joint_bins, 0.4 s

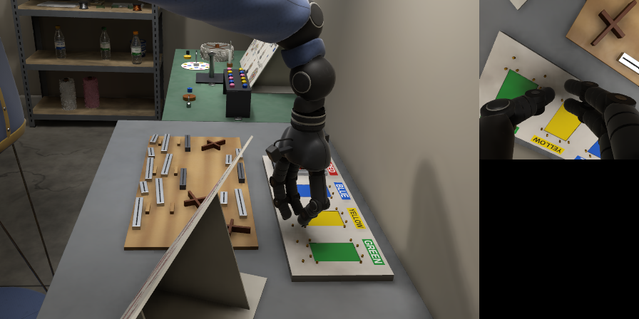R joints 117 23 -129 85 -65 27 20, 892 -185 63, 1 0 -100, -63 78 0, 12, tips 0 -17 176, 15 16 177, -15 18 177. Torso joints 532. Base. Camera 855 -1009 561, -9 90 -43, 99 12 4

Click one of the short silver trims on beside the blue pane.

129 133 140 153 124 118 91 21 128 127 129 128 128 129 128 126 128 127 128 128 128
